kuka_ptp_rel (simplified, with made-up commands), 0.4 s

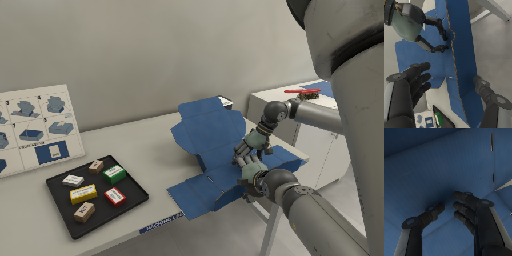R joints 4 1 -11 88 -70 -68 6, 443 -25 23, 11 36 -93, 24 90 37, 16, tips 0 -16 142, 23 18 146, 0 18 146, -23 18 146. L joints -44 16 -27 122 13 -19 -5, 330 83 91, 77 -28 -57, -53 19 -82, 86, tips 0 61 145, 23 -43 147, 0 -43 147, -23 -43 147. Torso joints 868. Base. Camera -92 510 577, 76 -43 -48, -48 -88 2

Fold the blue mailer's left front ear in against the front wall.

R: PTP_REL {A1 0.01, A2 0.04, A3 -0.04, A4 -0.07, A5 0.11, A6 0.08, A7 -0.08}
R: GRIP(47.7)
L: PTP_REL {A1 -2.64, A2 9.34, A3 6.75, A4 3.98, A5 -6.50, A6 -8.85, A7 9.85}
L: GRIP(70.5)
L: SET_thumb({thumb_x 0.0, thumb_y -18.6, thumb_z 1.4})
